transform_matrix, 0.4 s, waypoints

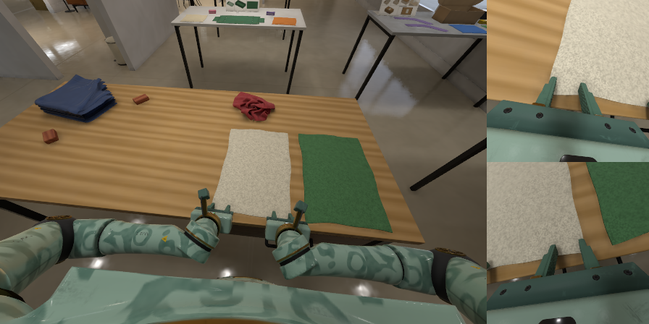R 335 -102 860, 68 -4 -74, -6 -100 0, 42. L 348 103 859, 68 -5 -73, -6 -100 1, 43. Base. Camera 122 6 1422, 60 5 -80, 8 -100 0
right matrix: 0.735 -0.055 0.676 0.335 -0.042 -0.998 -0.035 -0.102 0.677 -0.003 -0.736 0.860; gripper: 0.042
left matrix: 0.733 -0.062 0.677 0.348 -0.042 -0.998 -0.047 0.103 0.679 0.006 -0.734 0.859; gripper: 0.043
base: 0.000 0.000 0.000

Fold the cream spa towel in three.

right matrix: 0.735 -0.055 0.676 0.335 -0.042 -0.998 -0.035 -0.102 0.677 -0.003 -0.736 0.858
left matrix: 0.734 -0.062 0.677 0.348 -0.042 -0.998 -0.047 0.103 0.678 0.006 -0.735 0.855
